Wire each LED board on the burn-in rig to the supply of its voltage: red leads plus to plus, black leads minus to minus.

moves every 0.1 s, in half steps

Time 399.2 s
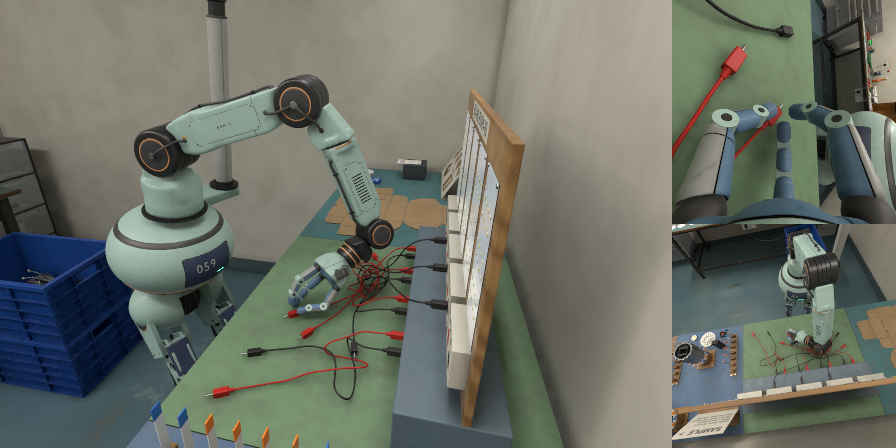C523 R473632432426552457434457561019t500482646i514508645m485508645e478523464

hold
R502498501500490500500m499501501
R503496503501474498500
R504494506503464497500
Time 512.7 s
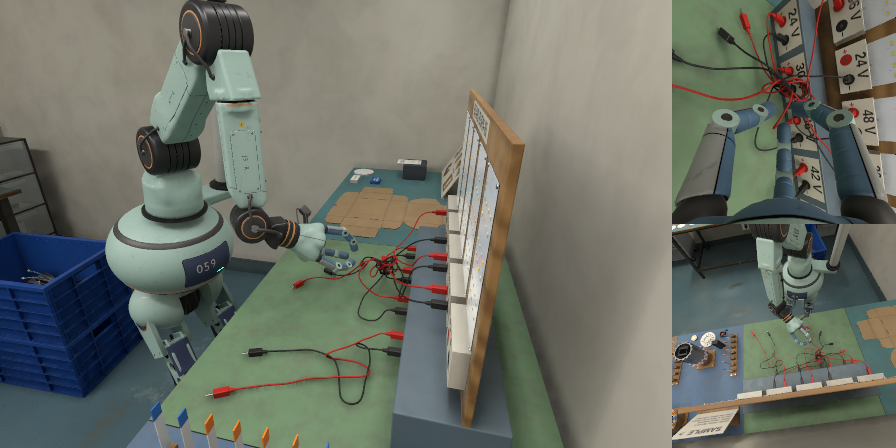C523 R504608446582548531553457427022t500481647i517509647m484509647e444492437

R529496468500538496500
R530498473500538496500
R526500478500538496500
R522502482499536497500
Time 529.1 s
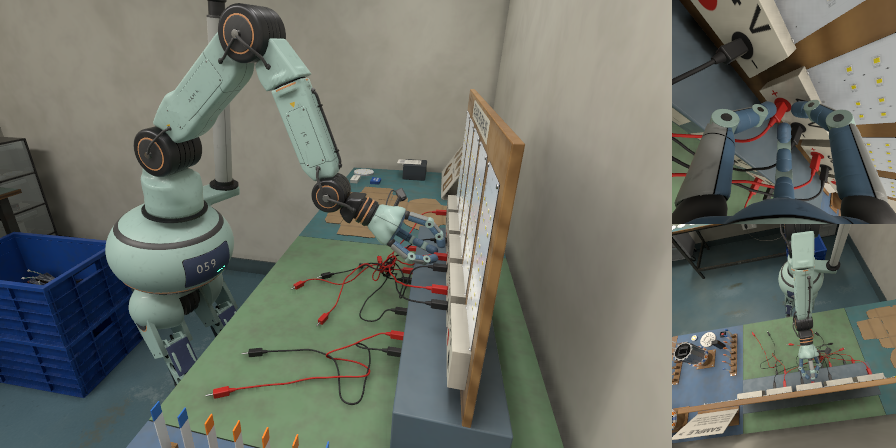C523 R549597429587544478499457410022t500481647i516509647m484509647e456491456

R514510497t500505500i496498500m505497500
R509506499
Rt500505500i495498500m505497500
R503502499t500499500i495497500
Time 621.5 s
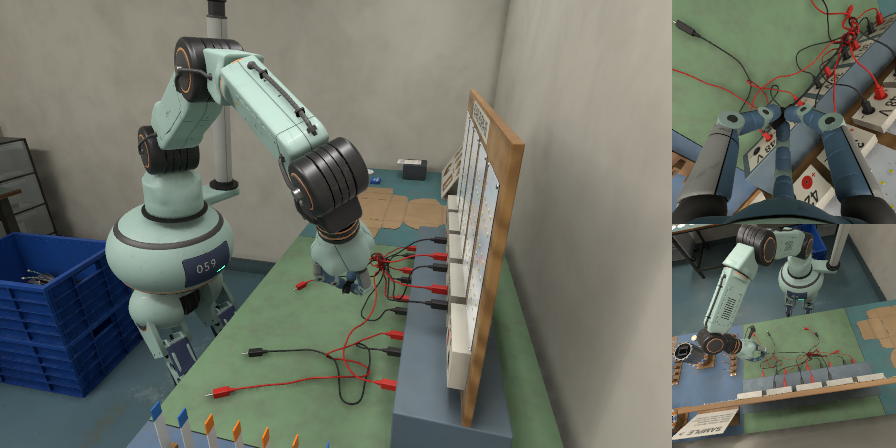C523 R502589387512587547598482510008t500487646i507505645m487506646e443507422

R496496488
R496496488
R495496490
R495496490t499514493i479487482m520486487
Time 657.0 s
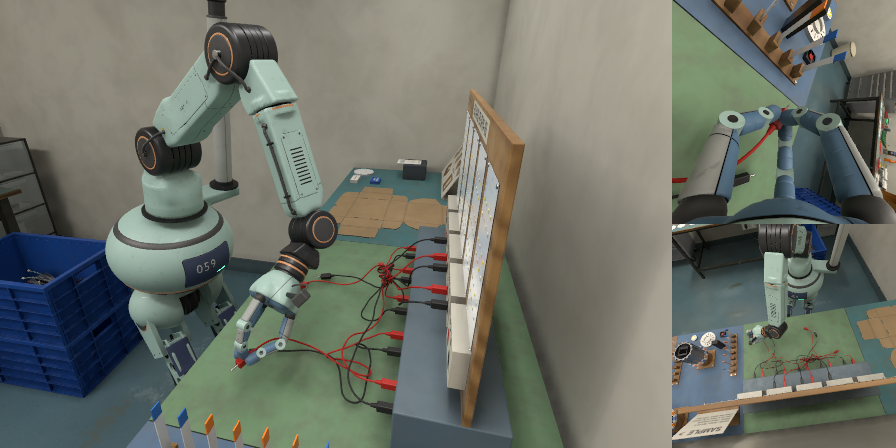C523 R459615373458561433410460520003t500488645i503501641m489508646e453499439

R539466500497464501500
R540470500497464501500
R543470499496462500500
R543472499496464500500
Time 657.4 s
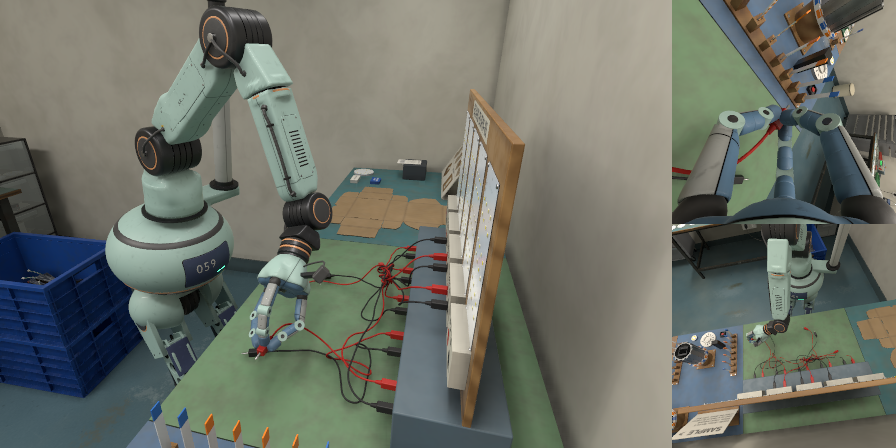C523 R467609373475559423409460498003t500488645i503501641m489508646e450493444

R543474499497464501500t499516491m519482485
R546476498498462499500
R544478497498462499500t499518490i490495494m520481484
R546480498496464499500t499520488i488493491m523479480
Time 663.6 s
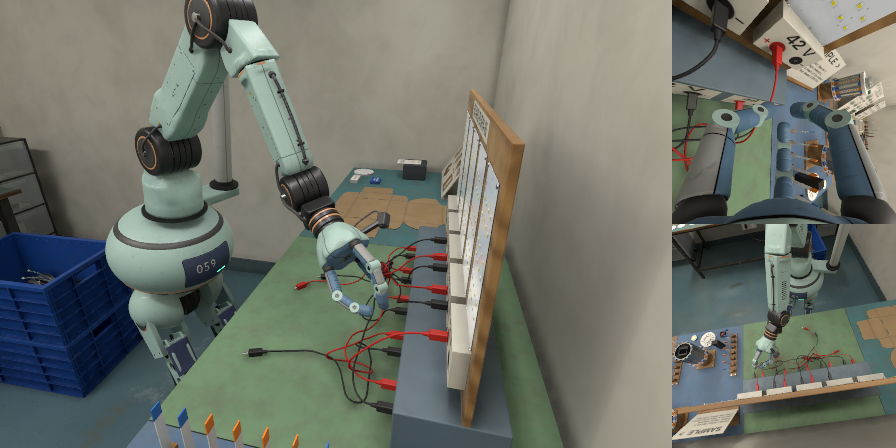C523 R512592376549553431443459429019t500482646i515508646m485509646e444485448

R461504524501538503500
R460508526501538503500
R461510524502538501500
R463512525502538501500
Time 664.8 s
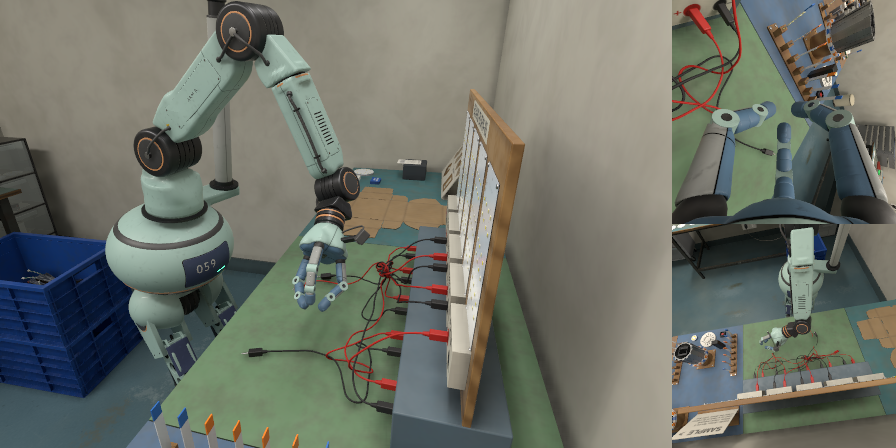C523 R485602392482559421409460491022t500481647i516509647m484509647e455491456

R471530521502538501500
R473534520503536499500
R473536520503536499500
R474536518504538500500
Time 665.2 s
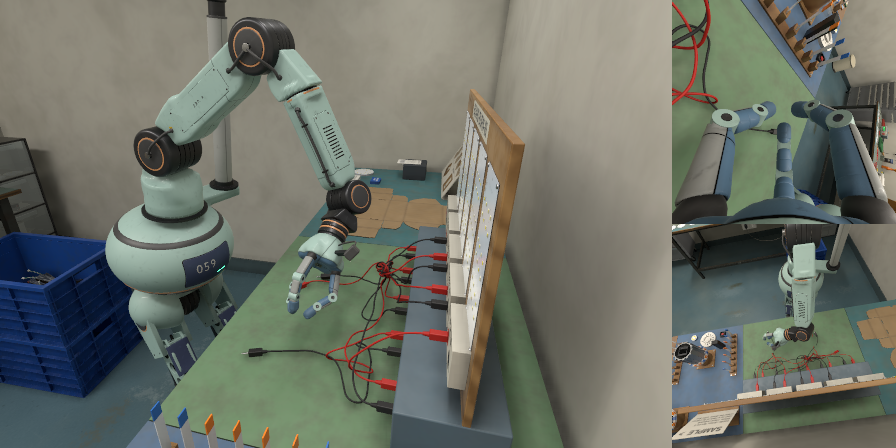C523 R479609397461560430410460516022t500481647i516509647m484509647e461498455

R477538517504536500500
R479540516503536499500
R480540514503536499500
R483540511503538499500
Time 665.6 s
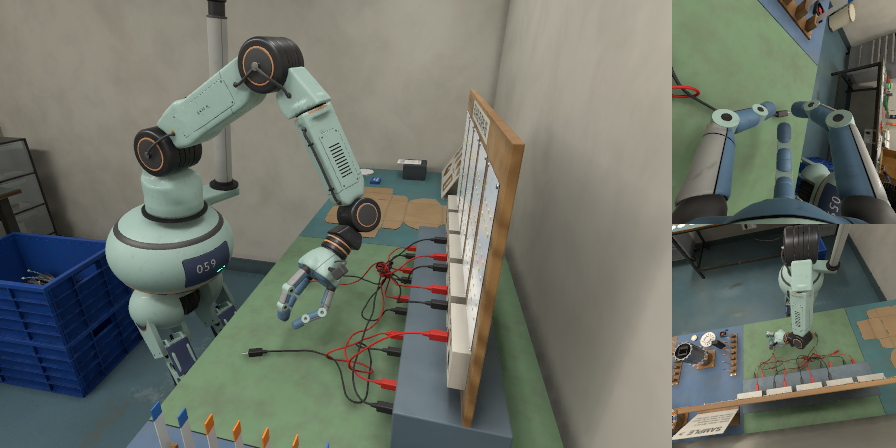C523 R472619401442562447419460542022t500481647i516509647m484509647e465506451

R486538508501536498500
R489534507501536498500
R492528505503536499500
R495522502503536499500
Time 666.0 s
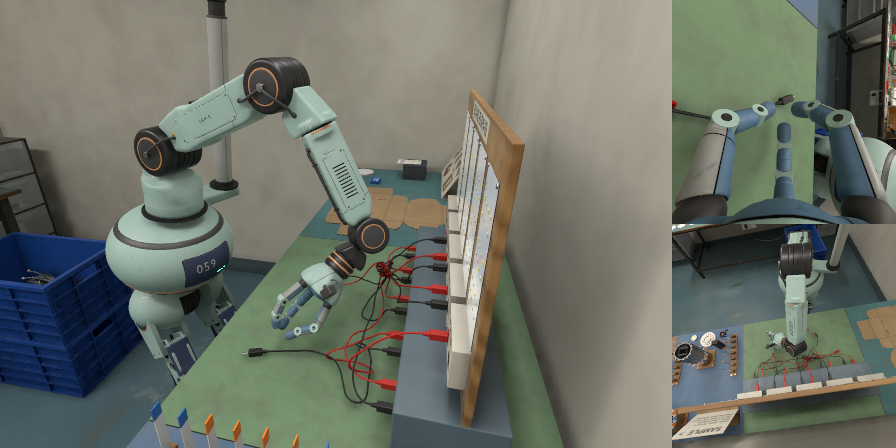C523 R469626404430563465433460562022t500481647i516509647m484509647e468515446

R496516499501534498500
R498508499501522498500
hold
hold
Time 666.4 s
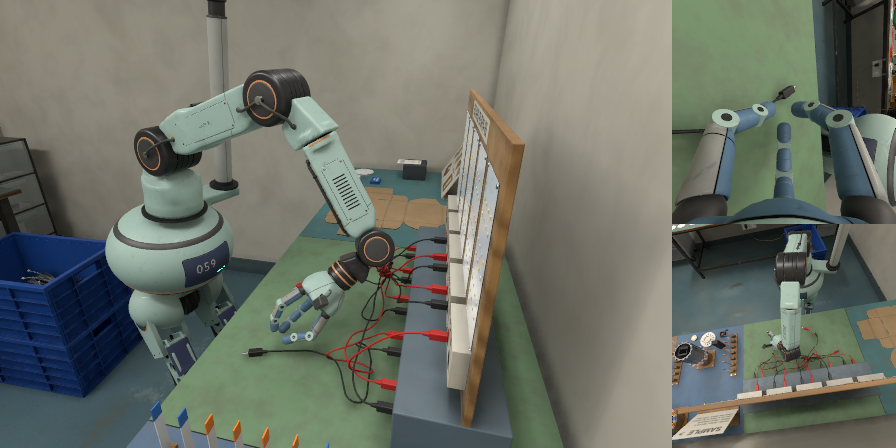C523 R469628404426564478444460573022t500481647i516509647m484509647e468519442

R467504490
R441510480
R447520482
R467528490
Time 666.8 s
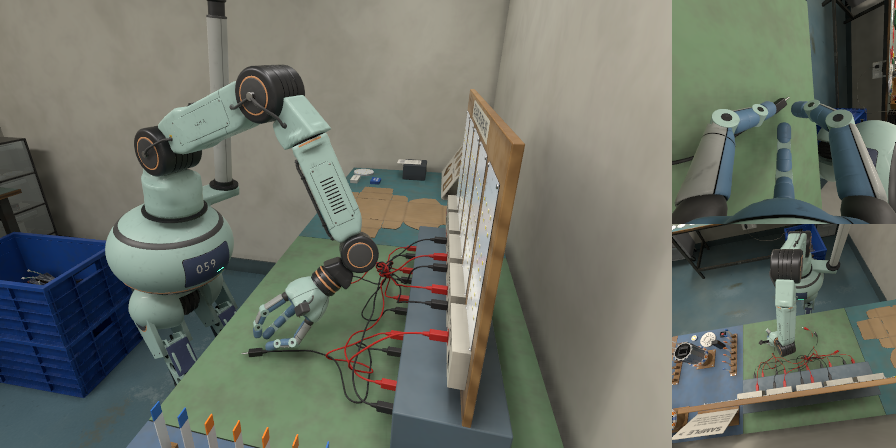C523 R460631401426564477444460572022t500481647i516509647m484509647e465517439

R479526494
R482520496
R486512497
R490508498t500506500i495498500m505497500
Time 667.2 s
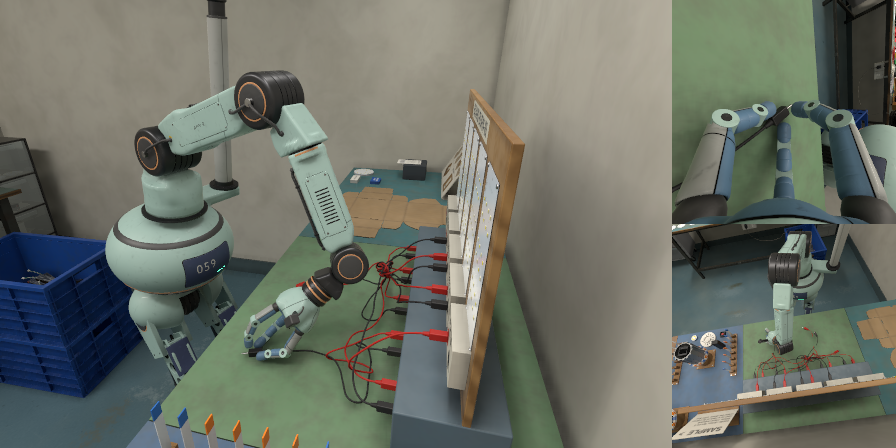C523 R456635400426564477444460572022t500481647i516509647m484509647e465520437

R494504498
R498504499t500506500i495497500m505497500
R500506500t500501499m502499499
R500506500t500504498i495497497m506495496
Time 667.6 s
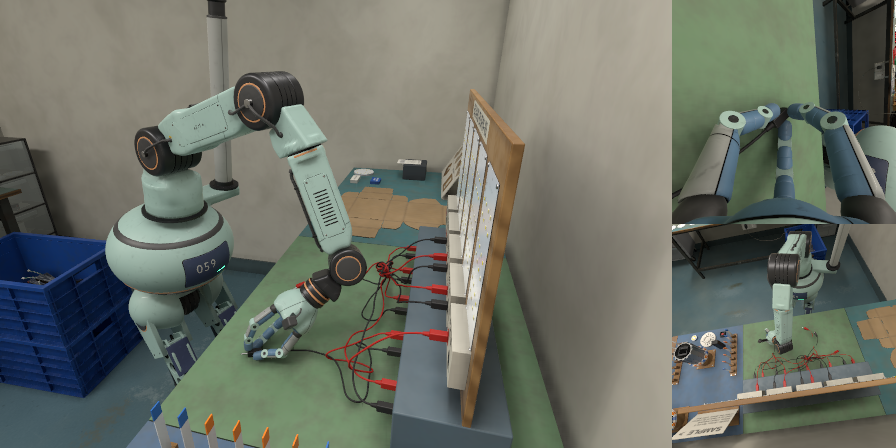C523 R455636399426564477444460572012t500486647i511507647m487509648e465520437

R500506500t500507496i491495494m511491493
Rt500510495i488493492m514489491
Ri491495494
Rm512488492
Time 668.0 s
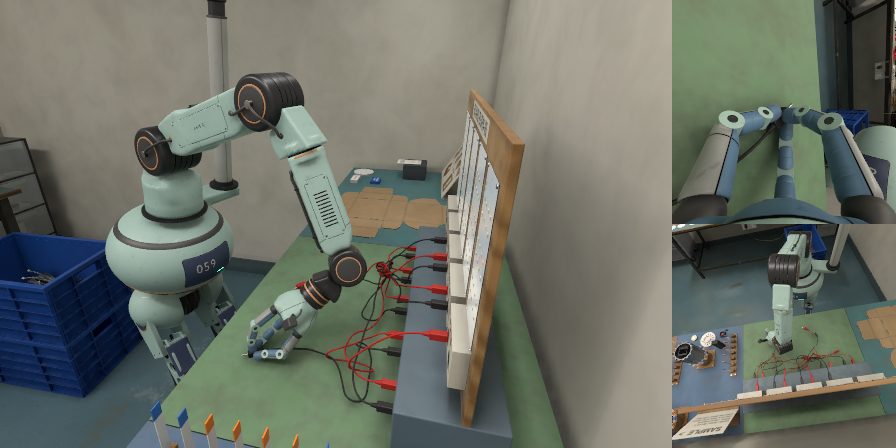C523 R455636399426564477444461572006t500488646i505503643m489509646e465520437

R502496501
R504488501i494497497
R506478502t500508497i497499499m510488493
R507472503t500506497i500501500m508489494
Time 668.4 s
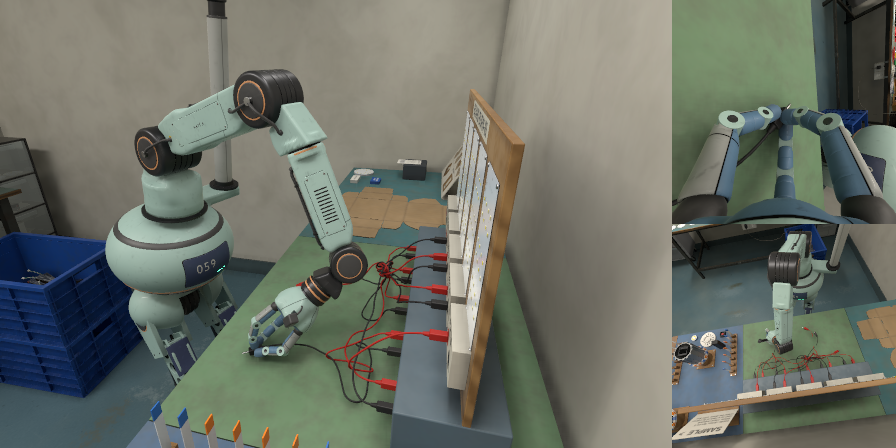C523 R456634400426564477443460572005t500487646i504502642m489509647e464518437

R506482502
R502494501i500501501m508489494
Rt500507497
hold
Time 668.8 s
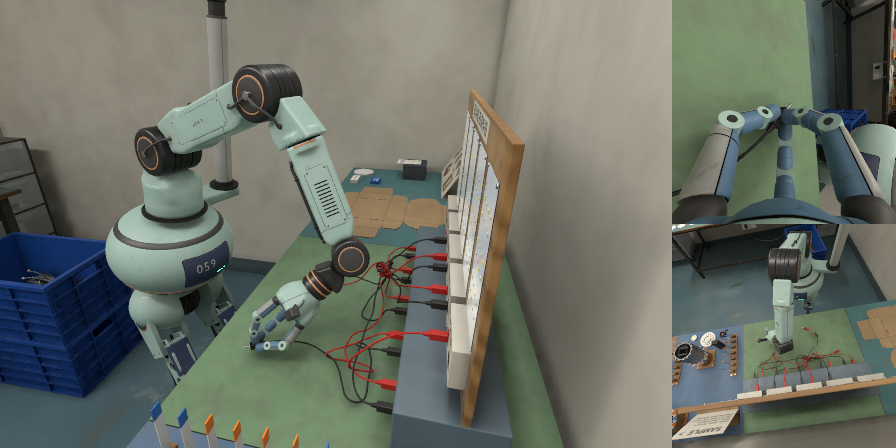C523 R456631400426564477443460572006t500487646i504503642m489508647e464517438

R500498500500498500500t500509496i496498498m511487492
R501492498500486500500t500515492i490494492m517483486
R501484496499472502500t500517490i488493490m519482484
R503474493499464502500i489493492m520482484
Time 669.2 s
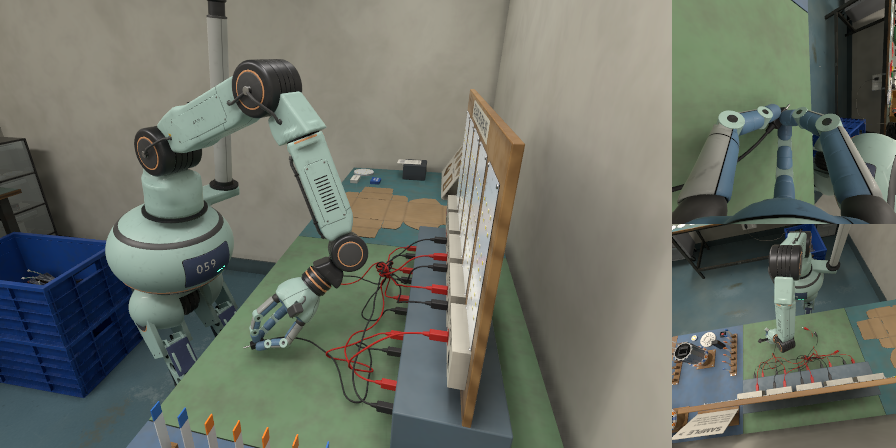C523 R457629399429563469436460566003t500487646i502502641m489507646e464514440

R504468489499464502500t500515492i494496496m517483486
R508464484497464501500t500516491i493495495m519482485
R512460479497464501500
R515458476497462501500
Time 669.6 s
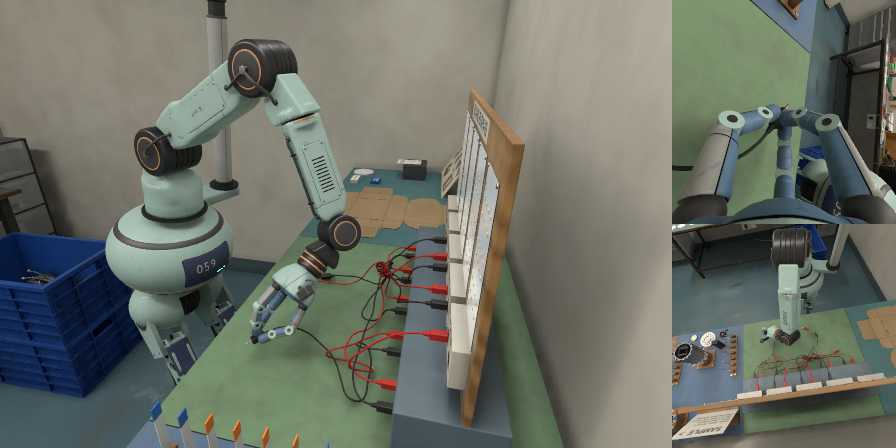C523 R459622395439562450421460546003t500487646i502502641m489507646e461505445

R517460477497462501500
R518462475497464501500
R521464474497466501500m518481484
R521464472497464501500
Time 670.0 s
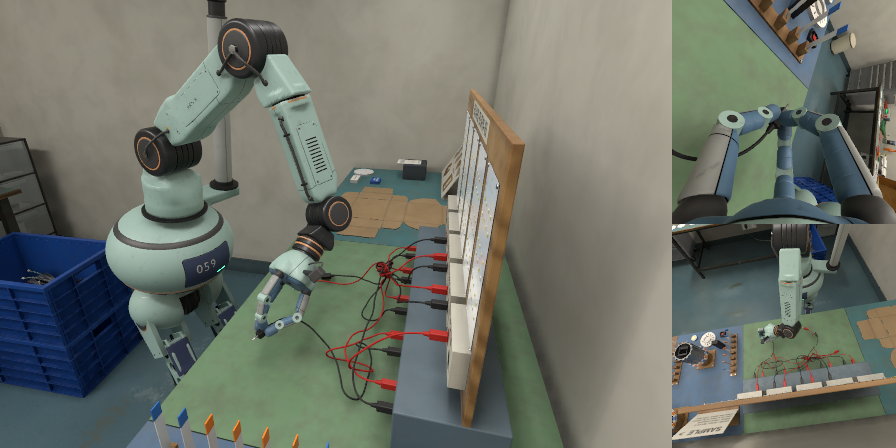C523 R464613389455561435411460524003t500487646i502501641m489507646e456497448

R524468471497464501500
R526470471496464500500t499517491i494496496
R528470470496464500500
R530474471498464499500
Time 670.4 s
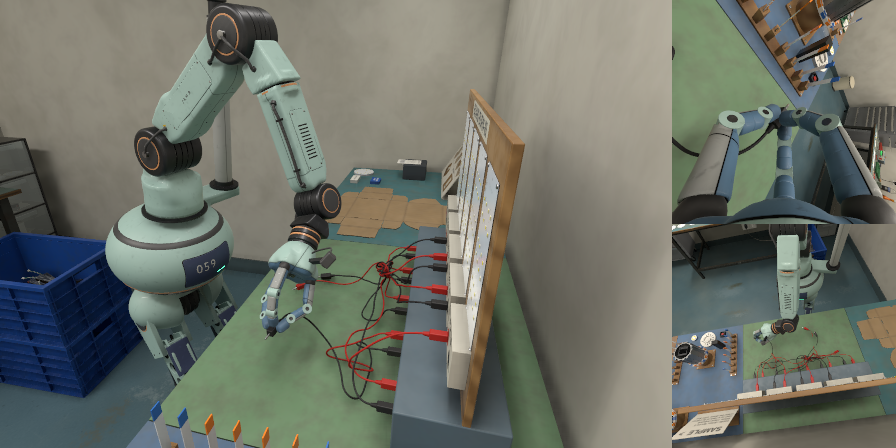C523 R470606382474559424409460500003t500487646i502501641m489507646e452491449

R532474471498462499500
R532478471496464499500t499520489i492495495m521479481
R535478470496464499500t499522487i490493493m524478478
R537482471498464499500t499520488i493495495m521479481
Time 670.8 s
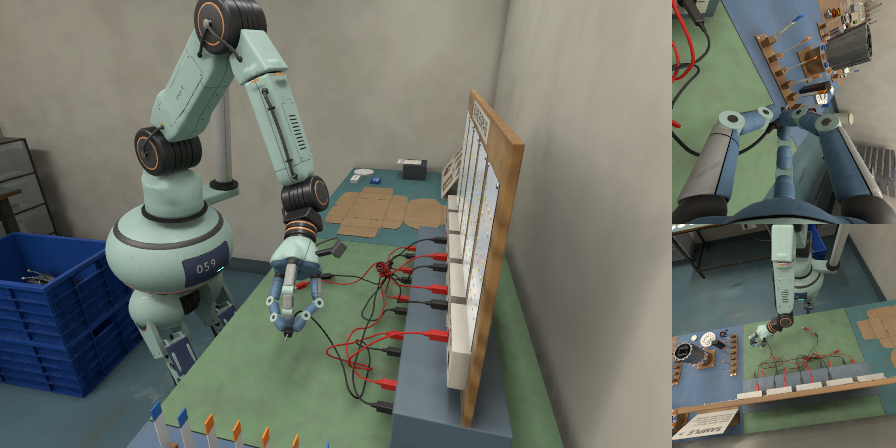C523 R478601375496558418412460475003t500487646i501501641m489507646e447487448

R537482471496462499500t499522487i491494494m523478479
R536484473496462499500t499524485i489493492m525477476
R538486474496464499500t499524485i490493492
R542488473496464499500t499523486
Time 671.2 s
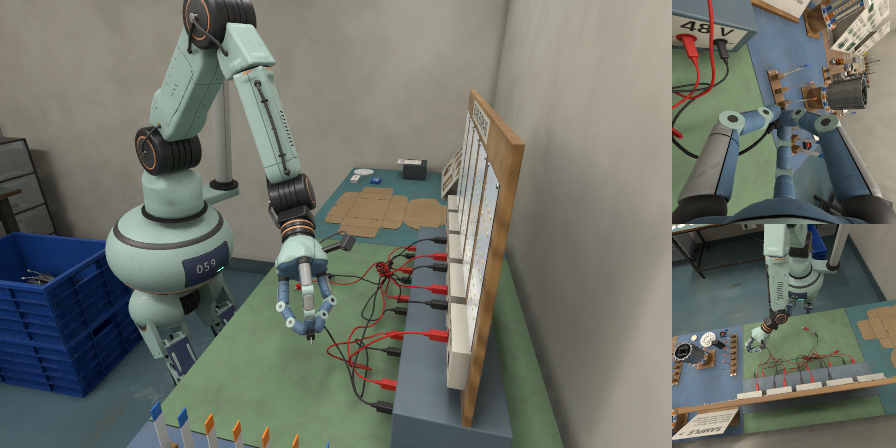C523 R487598369519556419422459453002t500487646i501501641m489507646e443485445

R542490473497464497500t499522487i491494493
R541492475499464497500
R543494476499462497500
R544494474497462497500t499522486i492494494m524476476
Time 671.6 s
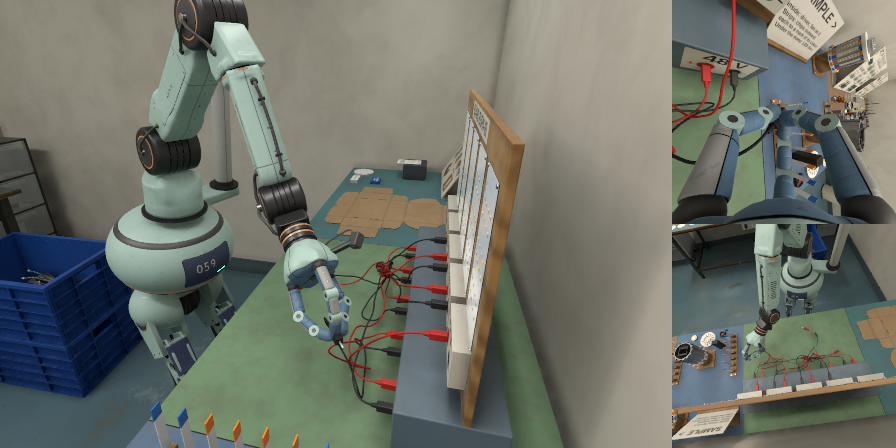C523 R497596364541554427437459434002t500487646i501501641m489507646e440486441

R543496476497464497500
R545498476497464497500
R546500479499462497500
R546502479499462497500t499522486m525476475
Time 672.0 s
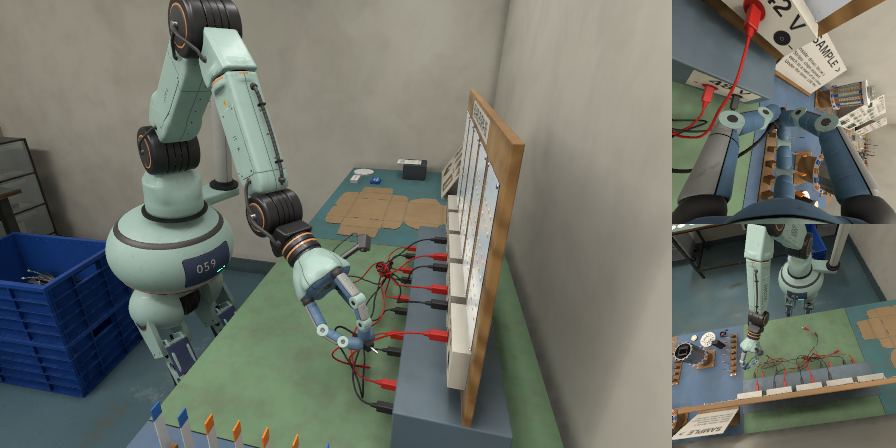C523 R507595360558552438454458422002t500487646i501501641m489507646e439490435

R548502480497464497500t499523486
R548504482498464495500t499523487
R542504484500462496500t499522486
R537502486500462496500t499522486i493494495
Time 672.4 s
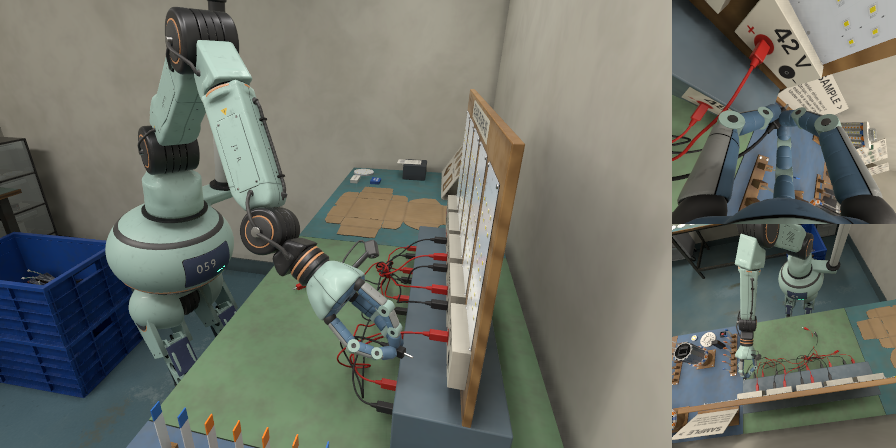C523 R518596357576550458479458412002t500487646i501501641m489507646e439496427

R530502488500464496500t499522486i493495495m524476476
R523504489500464496500t499522486i494495495
R516504491499464497500t499523486m525475475
R508502496499478497500t499523486
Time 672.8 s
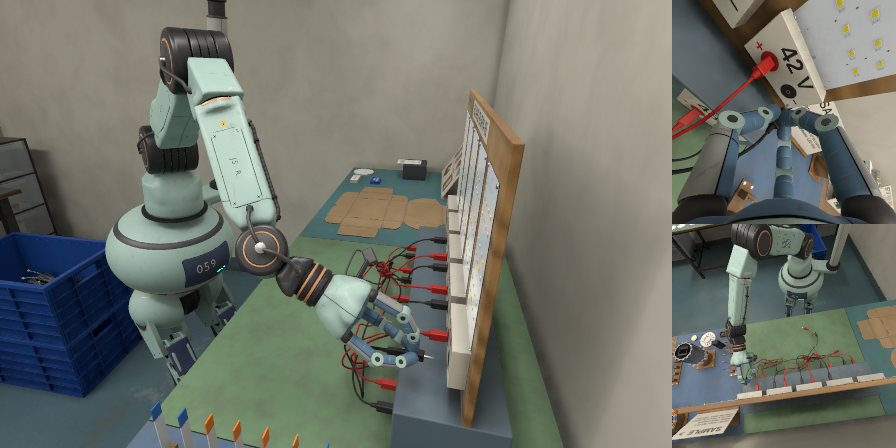C523 R524597355585548480502457410002t500487646i501501641m489507646e438504420

R503500499501492498500t499520488i497497498m522476478
Rt498516491i501499501m518480484
R500500500t498517491i502499501m519480483
R502500501t498519489
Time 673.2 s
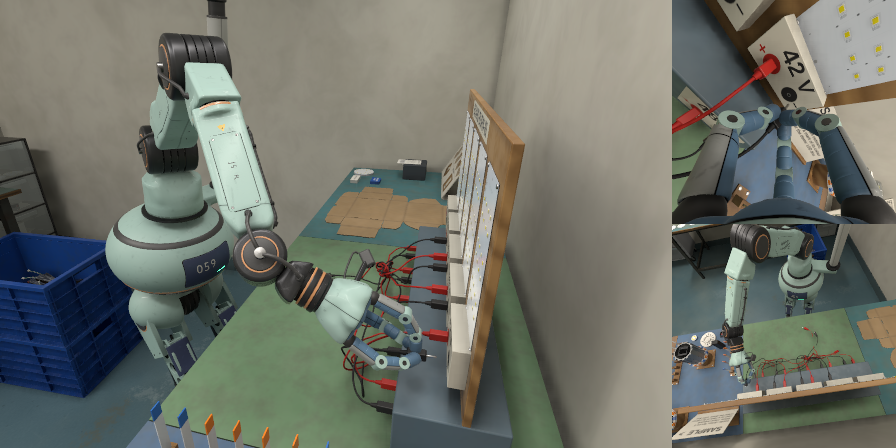C523 R524597356586547483505458410003t500487646i502501642m489507646e438505419

R505502504502498507500t498519489i500498500
R508504507502496511500t498519489
R516502502t498519489
R523500496t498520488i498498499m521478481
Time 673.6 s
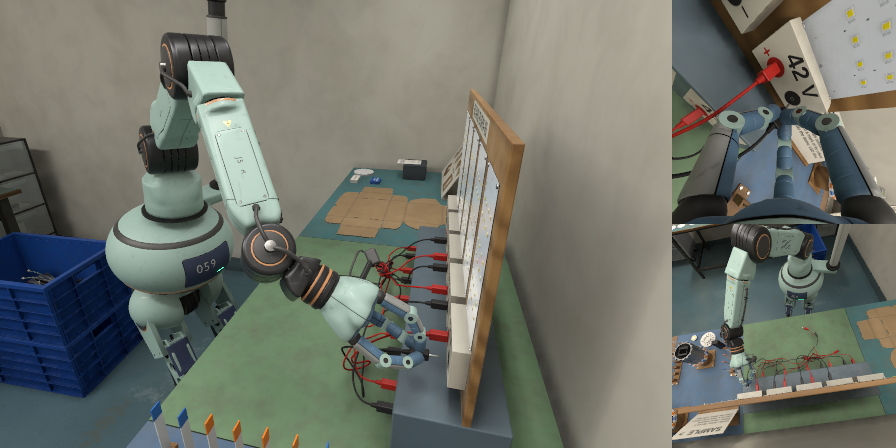C523 R526597356584552485509459409004t500487646i503501642m489507646e439505420

R522500493t498521487i497498498m521478480
R517500496t498521487
R517502496t498521488
R522502493500500500500t498522487i496497498m523477478
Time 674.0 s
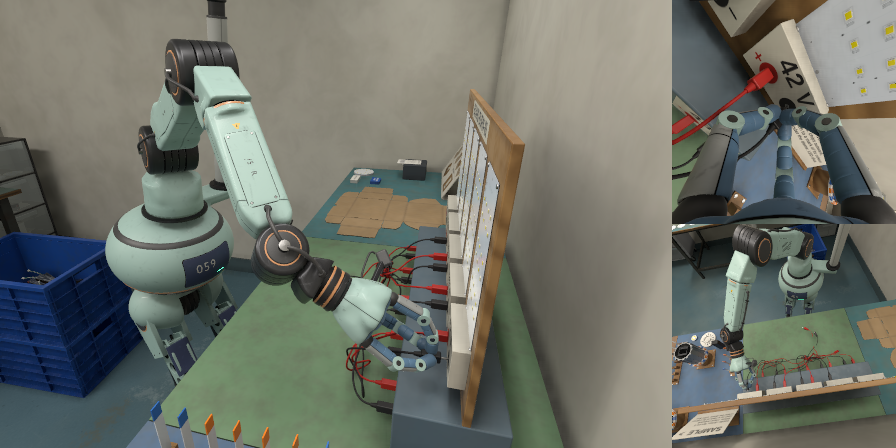C523 R530598355584552485509459409003t500487646i503501642m489507646e441508419

R526502493t498523486i493496496m525475475
R528502493t498524485i491494494m528474472
Rt498524485i491495494m527475473
Ri481490484m529483477
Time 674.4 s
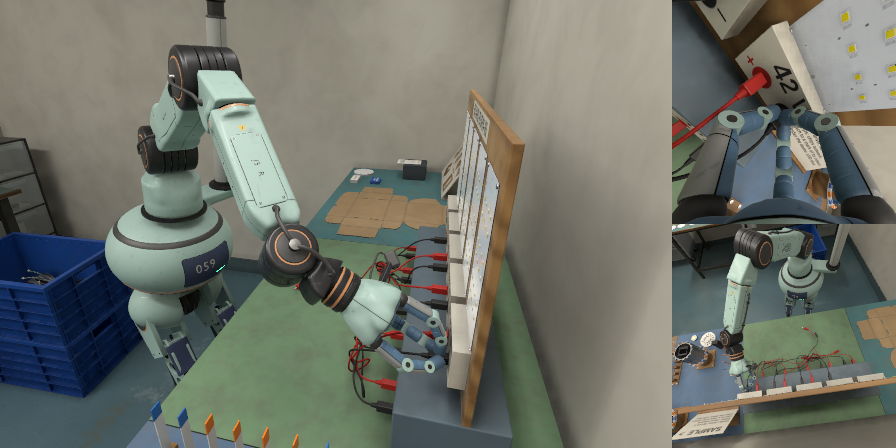C523 R533597355584552485509459409003t500487646i502500641m489506646e442509419

R505504498
R497504501
R497504501
hold
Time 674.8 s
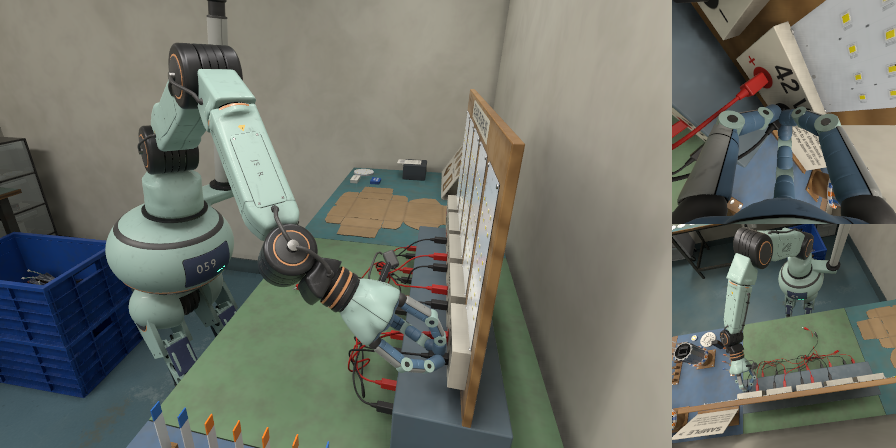C523 R532597355584552485509459409002t500488646i502501641m490507646e441509419

hold
R503502499t500512494i490494493m516489490
Rt500499500i499500500m501500500
Rt500498500i502501500m498501500
R500500500499500502500t500496499i504502500m497502499
R494498504491500507500t500492499i513508502m493504499
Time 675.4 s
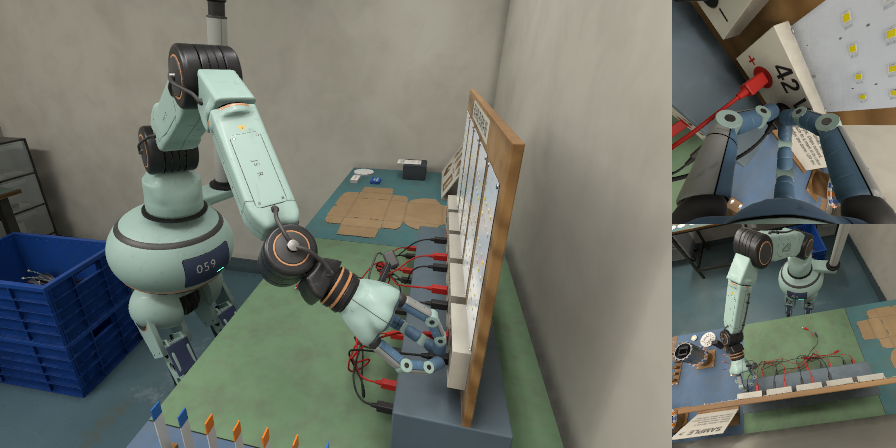C523 R532597355584552485509459409007t500484646i503501641m488509646e441509419

R486494508481498512500t500490500i514509504m491504500
R481490510475496514500t500494501i513508504m494502501
R479490511477496515500t500500501i506504503m498500501
R480488514477496517500t500507499i494497499m508494497
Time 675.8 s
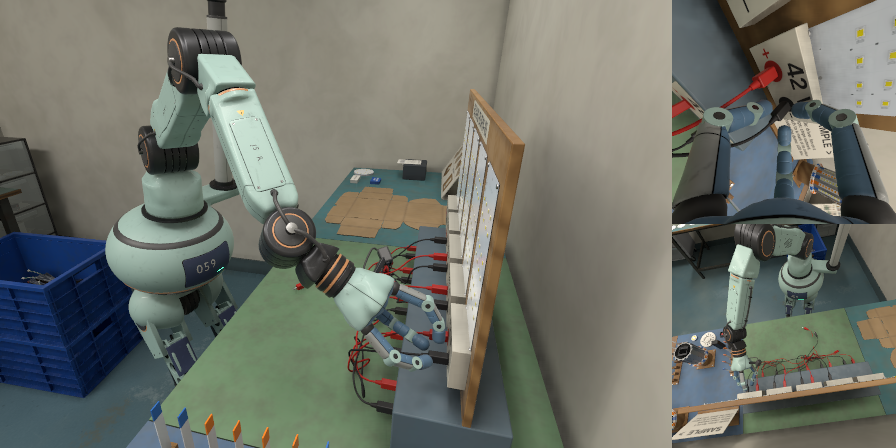C523 R529596356580556479515447416028t500476646i516509645m480512646e441502423

R479488516477496517500t500503500i499500501m503498500
R478488518478496518500t500506498i493496497m509495496
R478488519480494518500t500513494i485491491m516490491
R480490520480494520500t500502499i498498499m503498499
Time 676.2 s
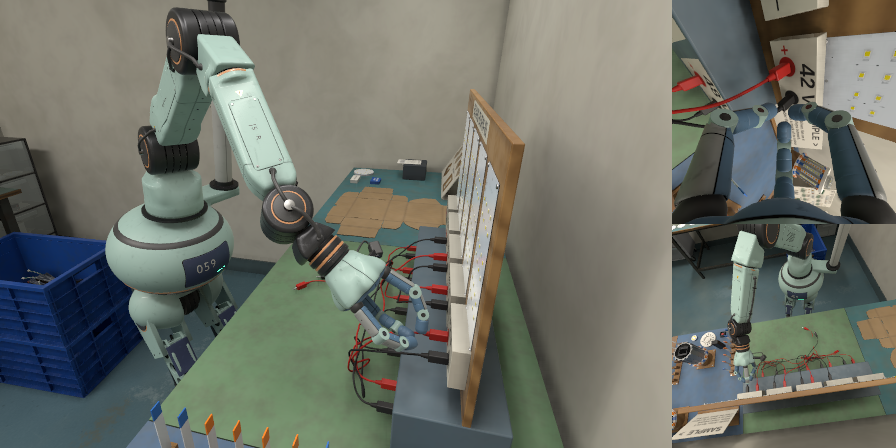C523 R524593360572562470526435429009t500485644i509506643m490506643e439495429

R482490519480494520500t500505498i494496497m506497497
R481490523481492521500t500492505i510506506m490507506
R475490527481490521500
R477490528481490521500t500494503
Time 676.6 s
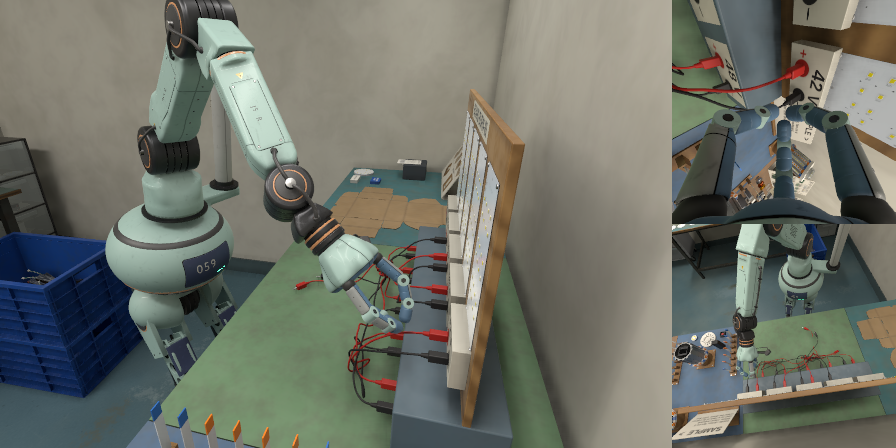C523 R519592364566567465538431439010t500485645i510505644m490506644e437488435

R481492529483490522500
R480494531485488522500
R479494533485488522500i501501500
R480494537485488522500
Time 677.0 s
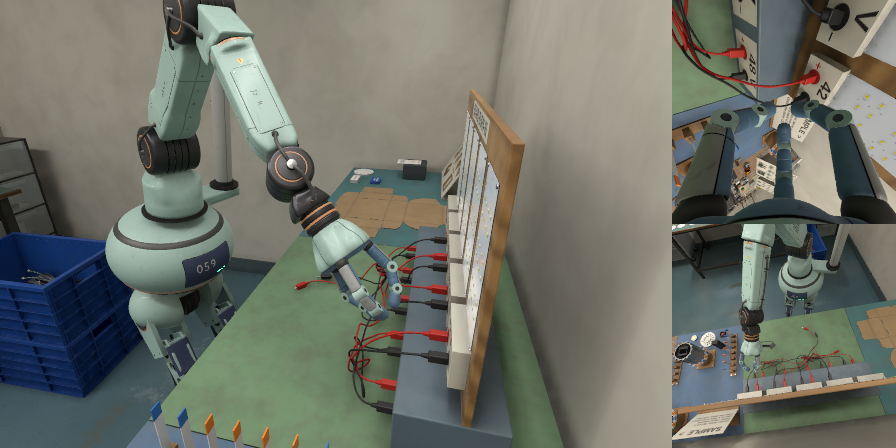C523 R514590370558572461554431453022t500481647i516509647m483510647e436483441

R478496541485486522500
R480496542487484523500
R481498540487484523500
R483500540487484523500
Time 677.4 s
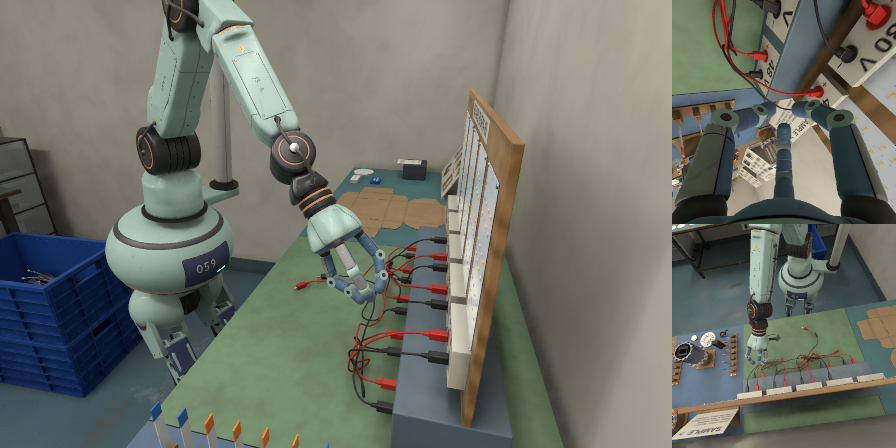C523 R509588379549577459572438469022t500481647i517509647m483510647e434478448

R484502543489484524500
R483502545491482524500
R482504547493480525500
R486504548493478525500
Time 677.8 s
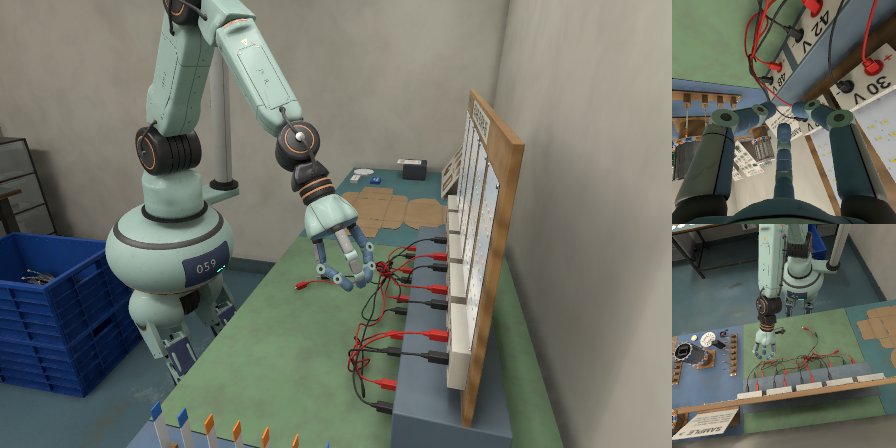C523 R506588388542581458584448483022t500481647i517509647m483510647e432475453

R486506548493478525500
R487506546493478525500
R488506544495478526500
R489506545495478526500
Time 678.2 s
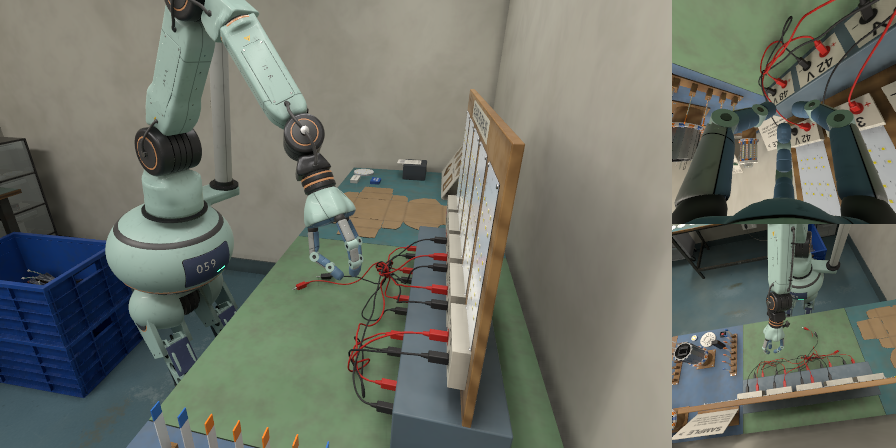C523 R502589399532586460594467503022t500481647i517509647m483510647e431473458

R491508546495478524500
R491508546495476524500
R491508546497474525500
R492510548499474525500
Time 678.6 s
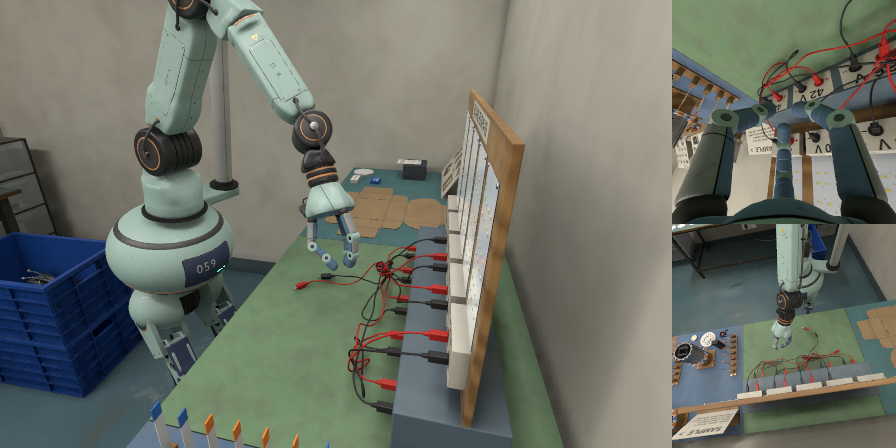C523 R500591408524589461597482519022t500481647i517509647m483510647e432472461

R492512550499474525500
R492512548499474525500
R494512545499474525500
R496514544499472525500
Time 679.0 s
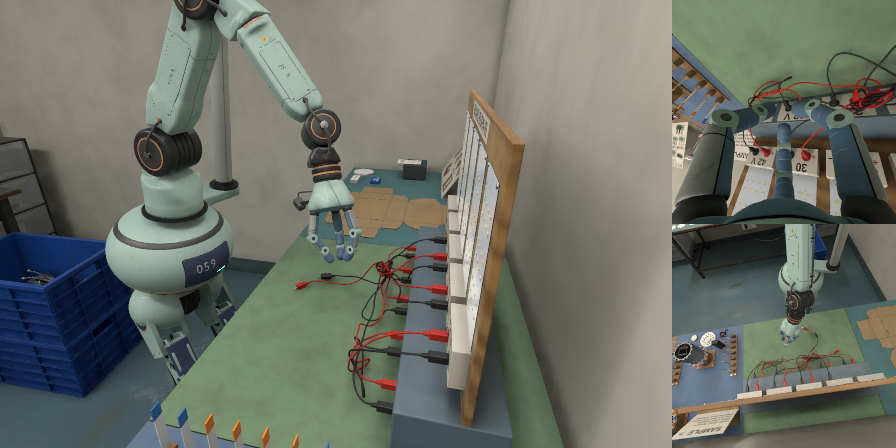C523 R498594420513592463591503541022t500481647i517509647m483510647e434472464

R496514544501472526500
R496514544503472527500
R496514544503472525500
R498516544503472525500
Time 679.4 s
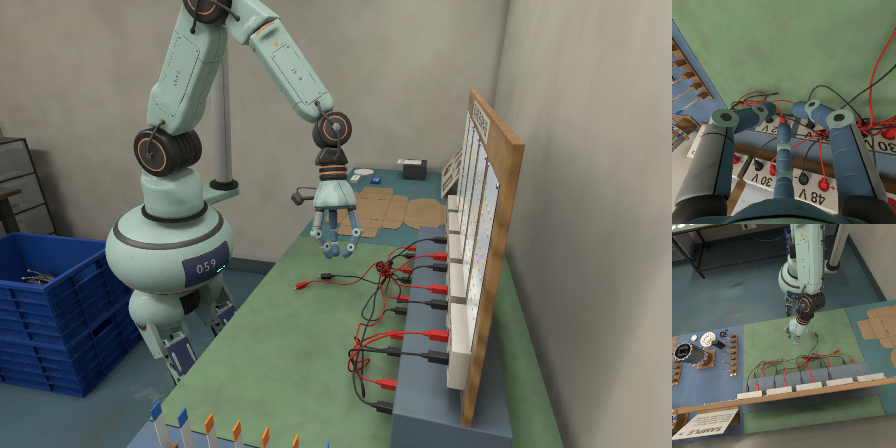C523 R497596428504594466580518558022t500481647i517509647m483510647e438473467

R498516544503472525500
R499516542505472526500
R500518540505472526500
R500518540505472526500
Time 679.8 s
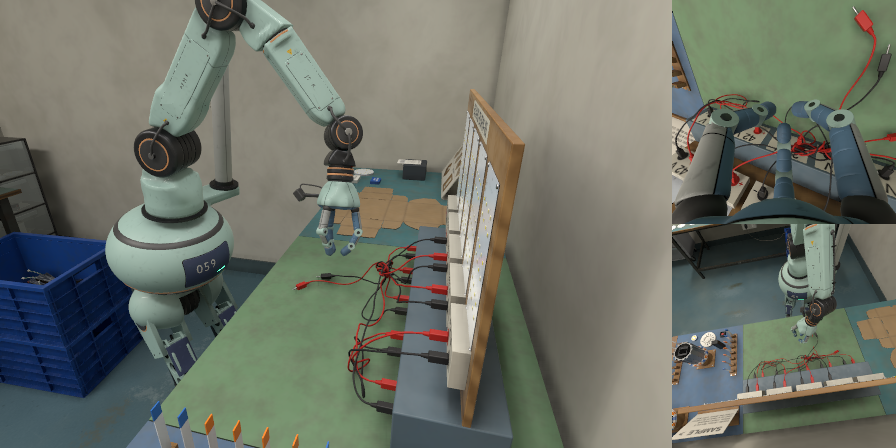C523 R496600439492594468558530575022t500481647i517509647m483510647e443476469

R501520543507472526500
R502520541507472526500
R502520539509472527500
R503520537510474525500
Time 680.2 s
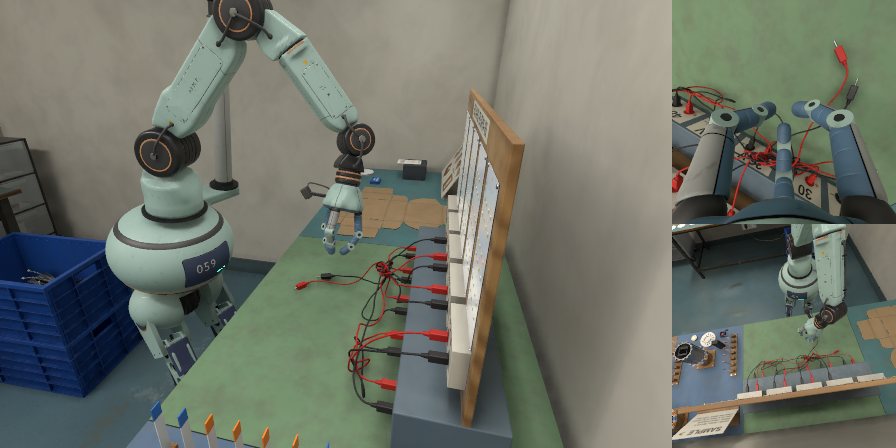C523 R496605448480593470534536587022t500481647i517509647m483510647e450481472

R504522536511474523500
R504522534511474523500
R504524536512474526500
R504526534512476526500
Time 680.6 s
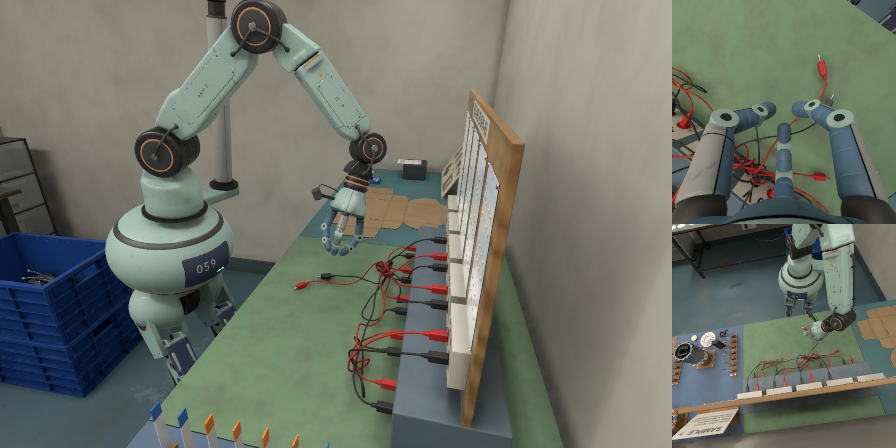C523 R496609456468591472509533594022t500481647i517509647m483510647e458487475

R505524532512478524500
R505522527515478523500
R505520521514480520500
R504512512508490512500
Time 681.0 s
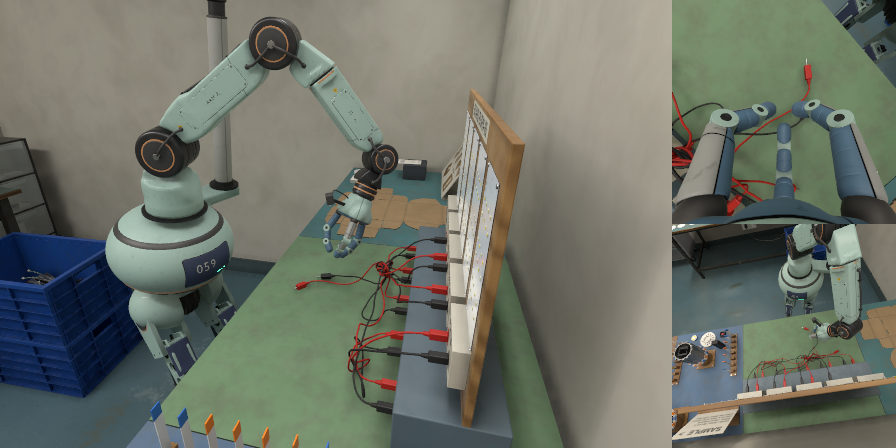C523 R497614462457587474488523597022t500481647i517509647m483510647e465495477

hold
hold
hold
R502512511507492509500
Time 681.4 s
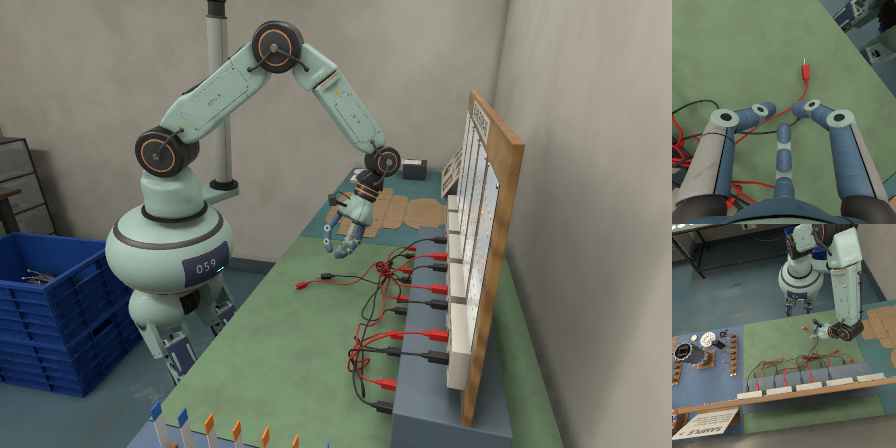C523 R497615463456586475487522597022t500481647i517509647m483510647e465496477

R505524521514482518500
R509526521518480522500
R508522518520482520500
R506524517520484520500
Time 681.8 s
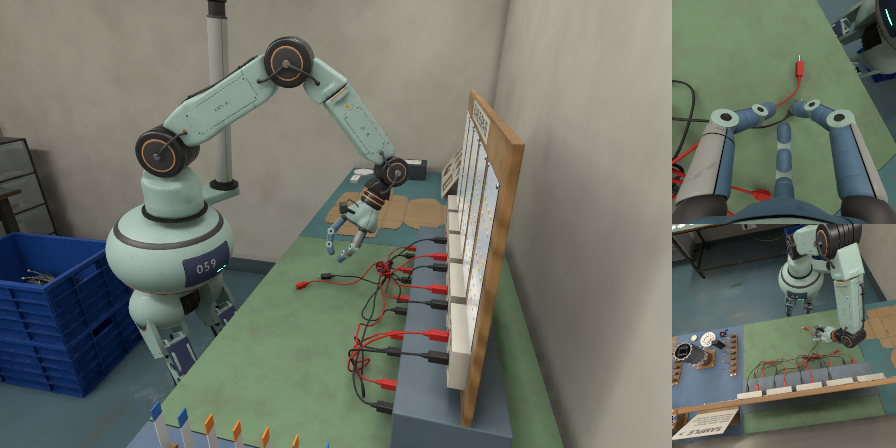C523 R498620467447582479471506596022t500481647i517509647m483510647e471505478

R505526515520484520500
R506526513521486519500
R507524511523486517500
R507522509524488515500
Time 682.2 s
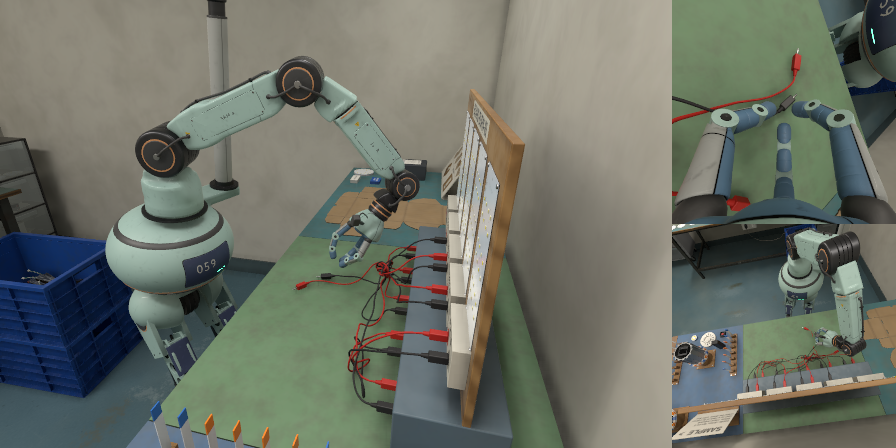C523 R499625470437576485461486591022t500481647i517509647m483510647e477515478

R506524507524488515500
R505524504526488516500
R505520504525490514500
R504510501516494508500
